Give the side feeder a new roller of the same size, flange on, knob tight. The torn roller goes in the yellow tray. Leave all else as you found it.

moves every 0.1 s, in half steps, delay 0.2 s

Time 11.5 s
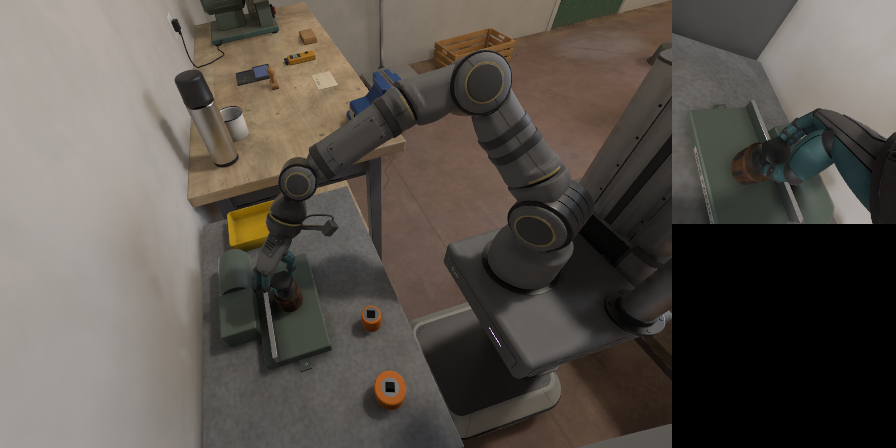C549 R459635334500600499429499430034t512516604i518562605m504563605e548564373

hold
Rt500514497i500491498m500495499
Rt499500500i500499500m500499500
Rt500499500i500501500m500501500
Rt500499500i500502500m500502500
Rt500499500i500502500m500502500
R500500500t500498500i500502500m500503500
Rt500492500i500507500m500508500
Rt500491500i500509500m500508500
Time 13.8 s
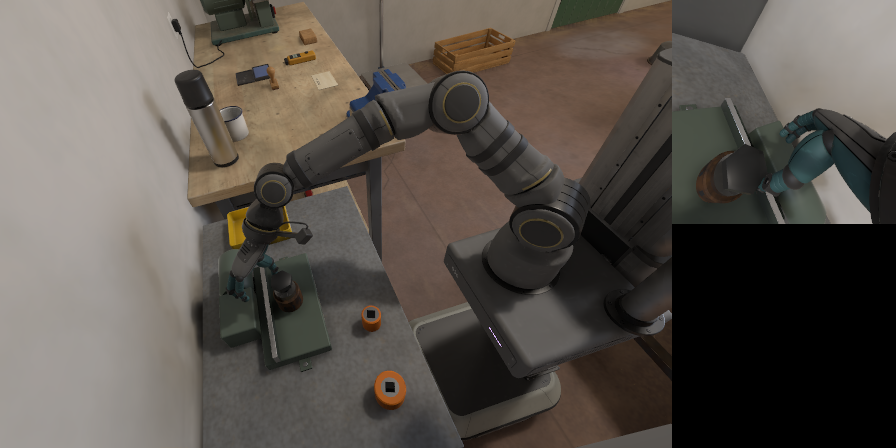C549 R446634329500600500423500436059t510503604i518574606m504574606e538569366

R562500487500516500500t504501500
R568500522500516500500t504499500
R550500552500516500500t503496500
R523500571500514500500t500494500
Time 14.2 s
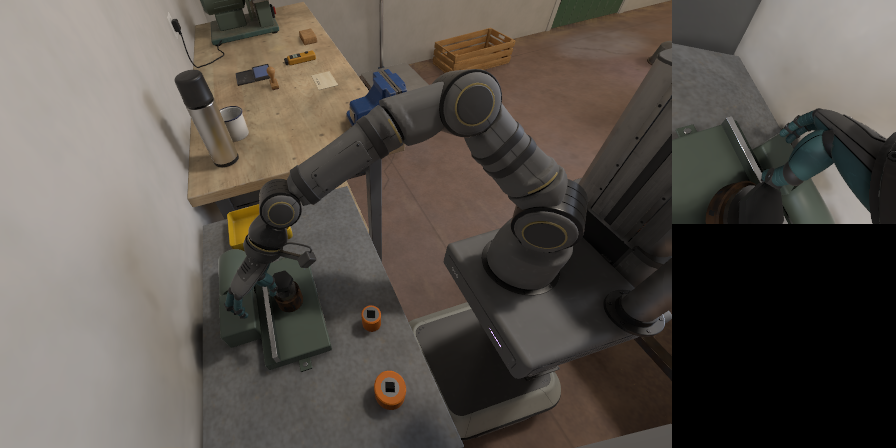C549 R453634323500600500417500444050t513511605i518574606m504574606e545562362

R486500568498514499500t498493499
R452500551500514500500t495494499
R433500521500514500500t494498499
R427500489500514500500t494502500
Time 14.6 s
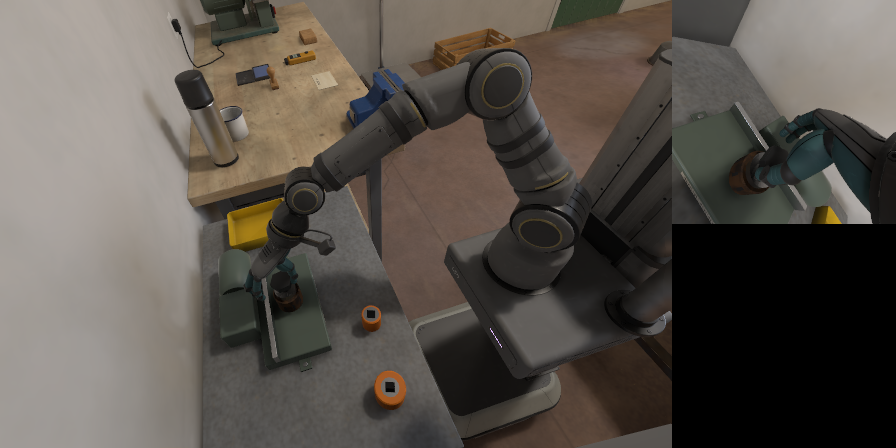C549 R456634333500600499412500452058t518503604i518574606m504574606e548560365

R443498458500514500500t496504500
R470498440500516500500t500504500
R509498441502516501500t502504501
R544498456500516503500t505503501
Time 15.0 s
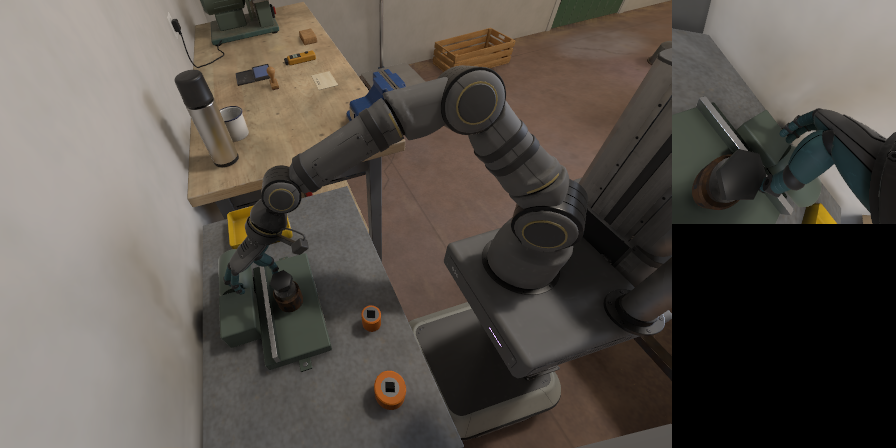C549 R445634332500600500408500460059t508502604i518574606m504574606e541564359

R566498486500514500500
R571500519500514500500t505497500
R552500550500516500500t503494500
R524500569500516500500t499493500
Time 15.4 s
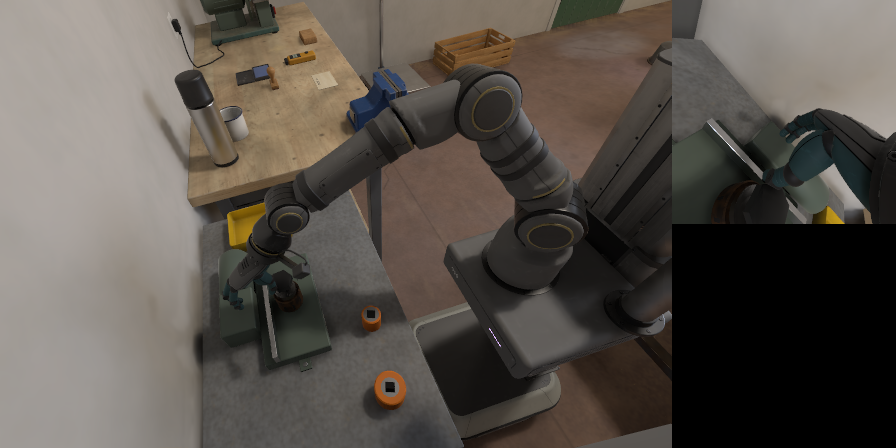C549 R452634325499600500405499468050t513511605i518574606m504574606e548558354

R488500569498514499500t497494500
R453500554501514498500t495496500
R432500526501514498500t494500500
R429500491500514500500t495504500
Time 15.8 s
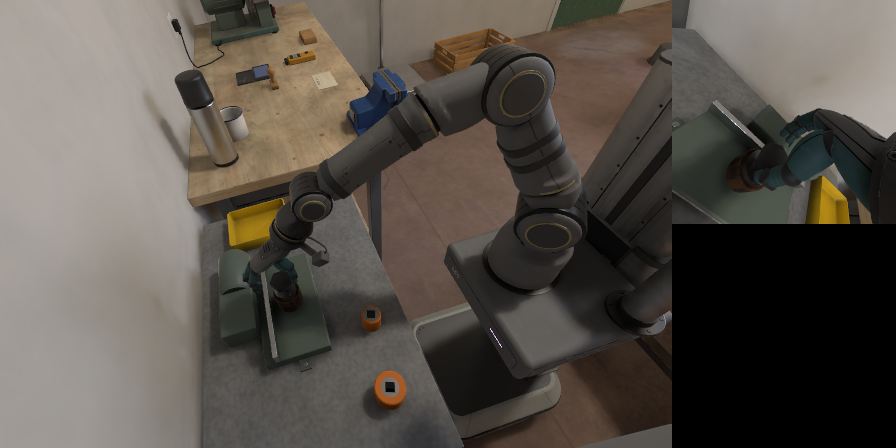C549 R455634335499600499403499477060t517501605i518574606m504574606e550557356

R445500463500514500500t498507500
R475498444499516502500t501507500
R510498443502516501500t504506500
R545498454500516500500t505503500
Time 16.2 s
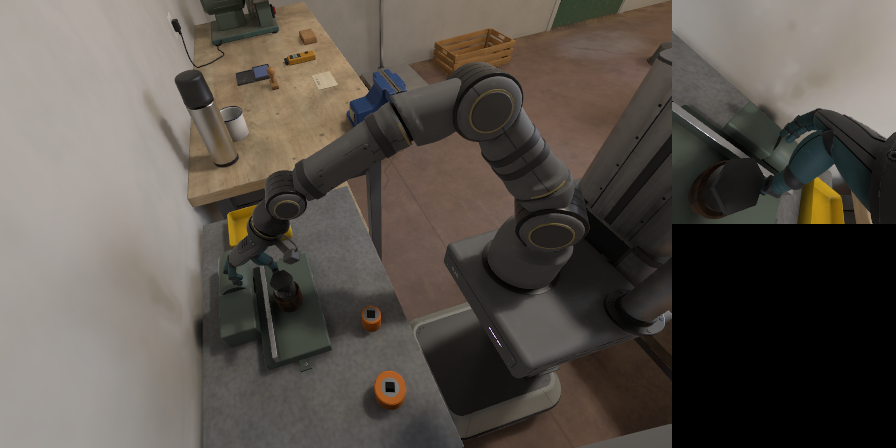C549 R444634334500600500401500486059t508503604i518574606m504574606e542561352

R565500483500514500500t506500501
R573502516500516500500t504496501
R556502546500516500500t501493501
R527500566500516500500t498493500
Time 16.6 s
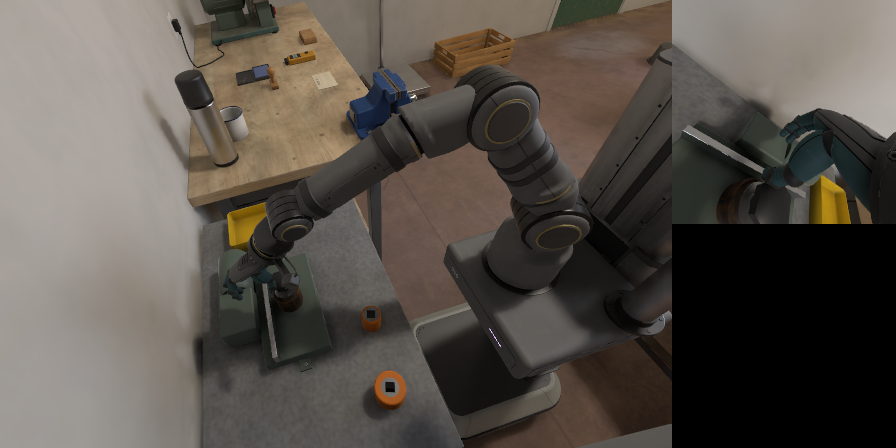C549 R451634327500600499400499495049t515512604i518574606m504574606e550556346

R489500567500514500500t495494500
R456500557500514500500t494498499
R435500528501514498500t494501500e450530509
R428500498501514498500t496506500
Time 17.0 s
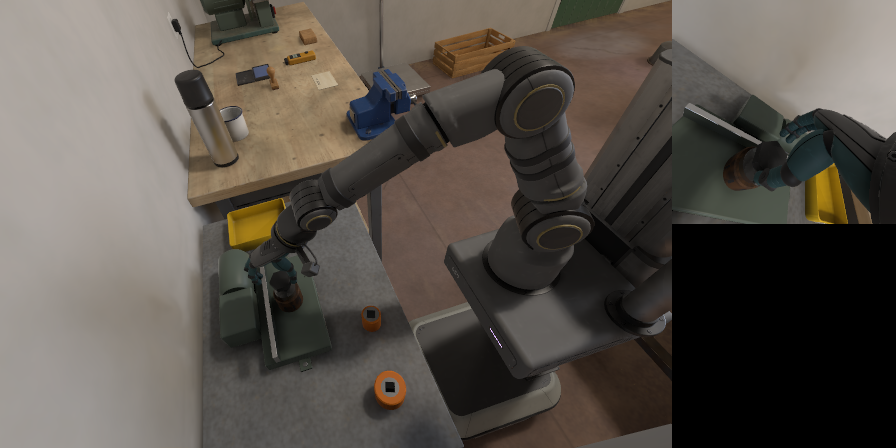C549 R455634337499600500400499504061t516500604i518574606m504574606e551555348

R445498465500514500500t500506500
R475498444499516502500t503507500
R513498442500516500500t505505501
R546500453500516500500t506501501
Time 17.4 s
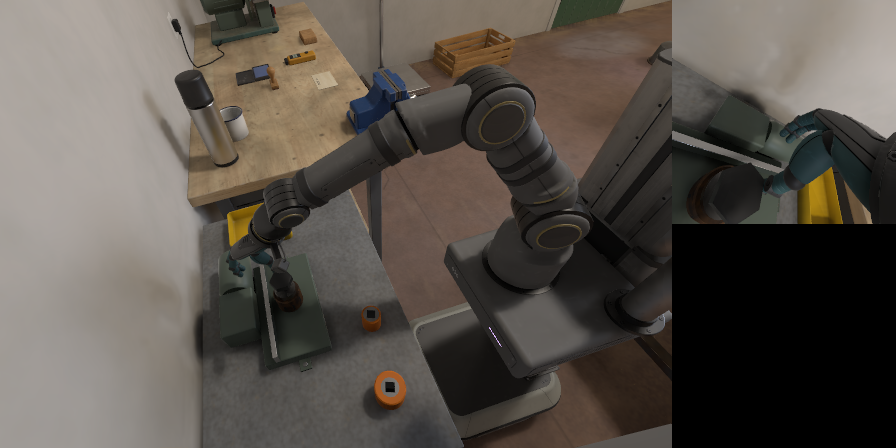C549 R444633336500600500401500514055t508506604i518574606m504574606e543560346

R568500480500516500500
R575502512500516500500t503494500
R564488527500512500500t500493500
R548462521t497493500
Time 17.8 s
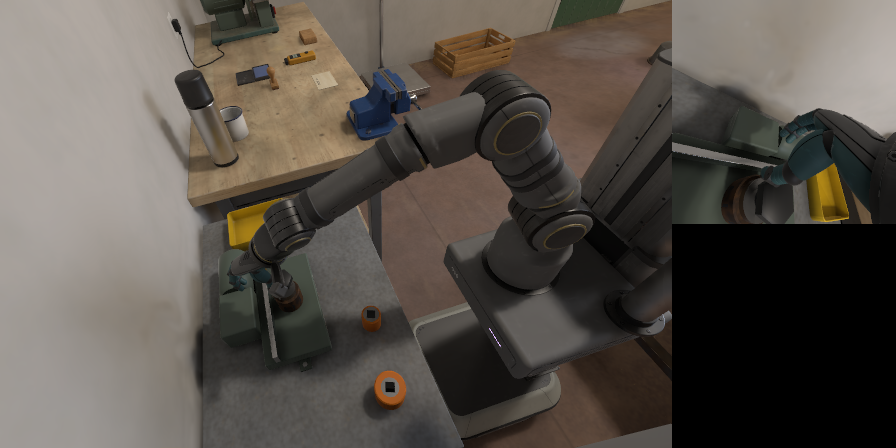C549 R453633330499600500403499524051t517510605i518574606m504574606e550556341

R529452507t495495500
R510464504t497498500
R499484507t498501500
R495496506
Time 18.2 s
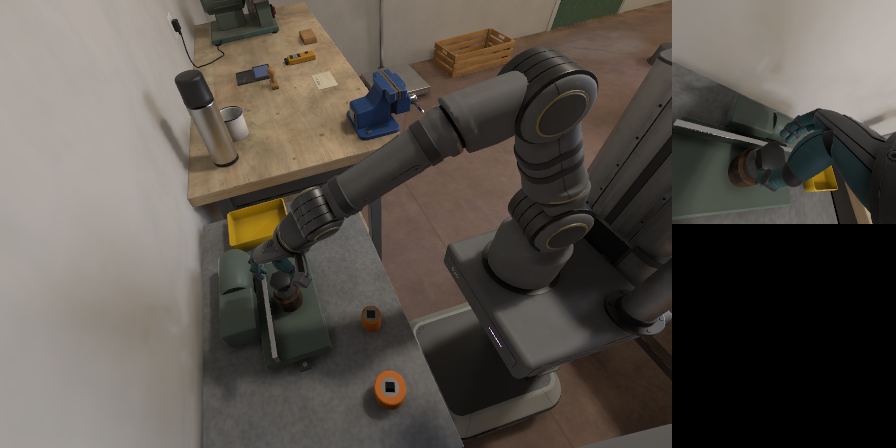C549 R459627333499600499404499526058t514503605i518574606m504574606e558552342

hold
hold
hold
hold
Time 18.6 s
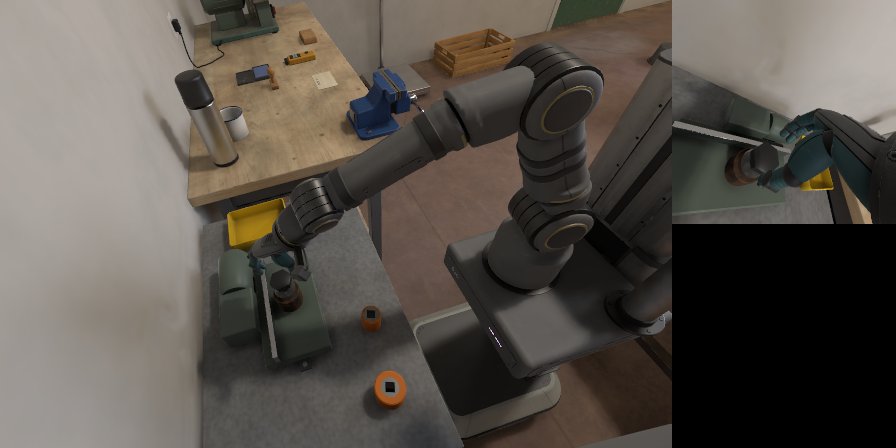C549 R459626334499600500404500526057t512504605i518574606m504574606e558552342

R499514502501490498500t500502500i500498500m500497500
R499528502501480498500t500504500i500496500m500495500
R500538503501474498500m500495500
R500534503500476500500t500504500i500496500m500495500
R502524501500484500500t500504500i500496500m500495500
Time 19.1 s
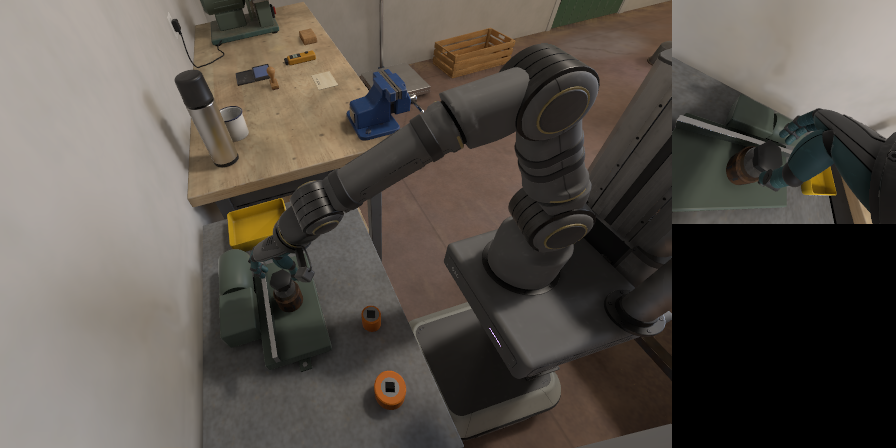C549 R459630334500600500402500517050t513507605i518571606m504570606e556553343

Ri500496500m500495500
Rt500504500i500495500m500494500
Rt500504500i500495500m500497500
Rt500504500i500494500m500500499
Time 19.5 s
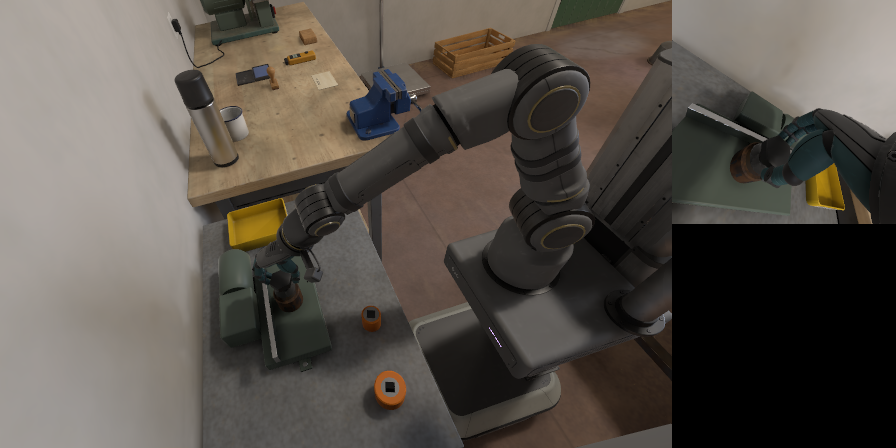C549 R459633334500600500401500510040t513512605i518565606m504564606e556553344

Rt500504500i500499500
Rt500501500
Rt500507499i500494499m500496500
Rt501514497i499488498m500493499
R499500502500494500500t502520495i499484496m500491498
R500500500500468500500
